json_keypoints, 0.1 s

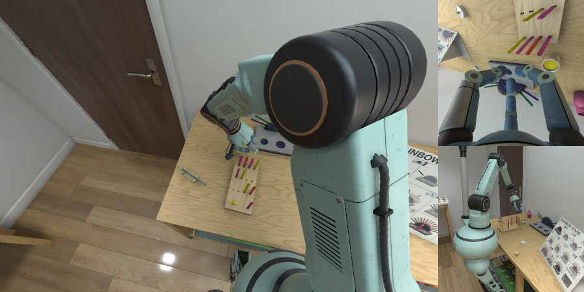R 417 178 184, 11 -51 -85, 70 65 -30, 17, tips 0 -16 147, 14 8 147, -14 8 147. Base. Head 12 57. Camera 37 225 756, 53 11 -84, 21 -98 0
{"arm": {"points": [403.1, 239.2, 285.9, 403.6, 165.8, 189.2, 429.4, 189.3, 178.4], "thumb": [0.0, -16.5, 146.9], "index": [13.6, 8.3, 147.1], "middle": [-14.1, 8.2, 146.7]}, "base": [0.0, 0.0, 0.000], "head": [0.211, 0.995]}

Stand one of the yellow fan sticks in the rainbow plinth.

{"arm": {"points": [367.4, 239.1, 282.4, 364.9, 166.7, 185.0, 396.7, 183.5, 178.5], "thumb": [0.0, -16.9, 147.0], "index": [14.1, 8.3, 147.1], "middle": [-14.2, 8.3, 146.7]}, "base": [0.0, 0.1, 0.000], "head": [0.209, 0.993]}
